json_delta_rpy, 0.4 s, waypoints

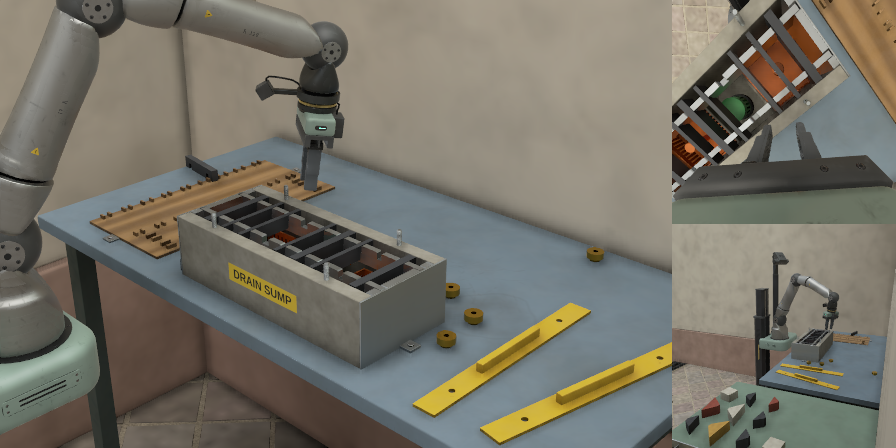R 502 -178 156, -11 8 -99, 57 82 0, 33. Base. Camera -527 -1312 777, 63 65 -42, 72 -70 -2

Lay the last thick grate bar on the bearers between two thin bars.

{"arm": {"position": {"x": 39.2, "y": 147.9, "z": -0.2}, "rotation": {"roll": -1.3, "pitch": -2.1, "yaw": -21.6}}, "base": {"forward": 0.0, "left": -0.2, "turn_left": 0.0}}
